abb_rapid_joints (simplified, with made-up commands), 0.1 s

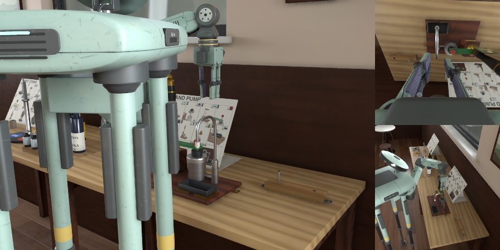R joints -33 120 55 111 48 106 -67, 499 -201 341, 1 -1 -100, 45 89 0, 32. Torso joints 607. Base. Camera -743 -359 522, 96 18 -23, 18 -98 -2
MoveAbsJ [-33.0,120.0,55.3,111.2,48.3,105.9,-66.9], v10, fine, tool0;
g_MoveTo 31.9;
Set_torso [607.4];
Set_base [0.0,0.0,0.0];

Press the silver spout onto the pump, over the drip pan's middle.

MoveAbsJ [-33.1,120.2,54.9,111.1,47.9,106.2,-67.0], v30, fine, tool0;
Set_base [0.1,0.2,0.0];
